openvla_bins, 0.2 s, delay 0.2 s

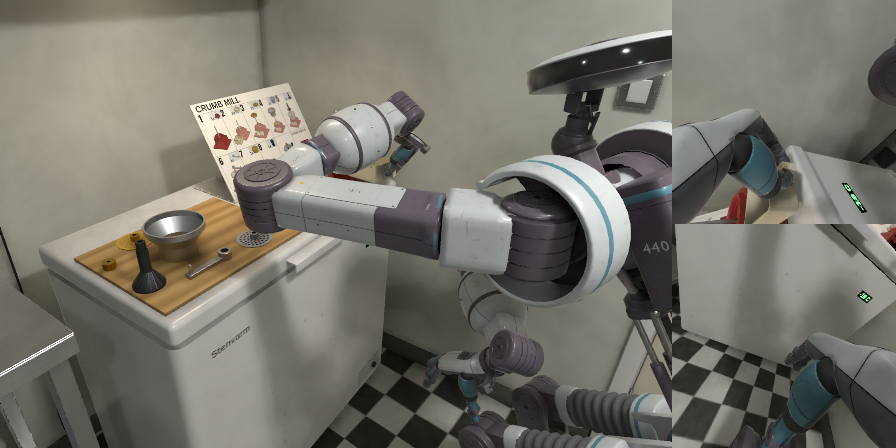R 285 430 1128, -1 88 47, -64 -37 68, 119, tips 21 -14 152, 30 130 154, 6 130 155. L 169 -163 1359, -37 64 67, -60 39 -70, 0, tips 22 -43 153, 25 -70 155, 9 -56 79. Base. Camera 1428, 1 -88 -47

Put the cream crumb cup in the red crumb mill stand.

128 128 128 128 128 128 255 128 128 128 128 128 128 128 128 128 128 136 132 133 123 124 1 128 128 128 128 128 128 128 128 128 128 128 128
